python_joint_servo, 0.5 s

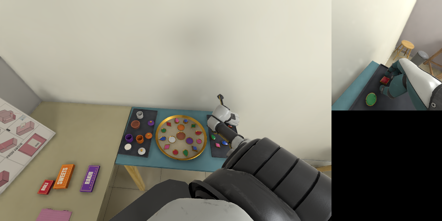R joints -7 41 66 0 -67 133, 268 -678 801, 28 -19 -94, -56 -83 0, 19, tips 15 23 124, 16 71 125, 7 43 75, -10 40 66, -21 39 59. Torso joints 449. Base. Head -36 50. Camera 52 -51 1547, 52 -37 -77, -58 -81 0
arm.servo_j([-0.129, 0.711, 1.152, -0.004, -1.168, 2.327])
arm.gripper.move(0.019)
arm.move_thumb(0.015, 0.023, 0.124)
arm.move_index(0.016, 0.071, 0.125)
arm.move_middle(0.007, 0.043, 0.075)
arm.move_ring(-0.010, 0.040, 0.066)
arm.move_little(-0.021, 0.039, 0.059)
torso.move(0.449)
base.move(0.000, 0.000, 0.000)
head.move(-0.623, 0.872)

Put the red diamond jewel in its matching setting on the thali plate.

arm.servo_j([-0.130, 0.709, 1.150, -0.006, -1.165, 2.328])
arm.gripper.move(0.010)
arm.move_thumb(0.015, 0.030, 0.124)
arm.move_index(0.016, 0.063, 0.125)
arm.move_middle(0.006, 0.043, 0.075)
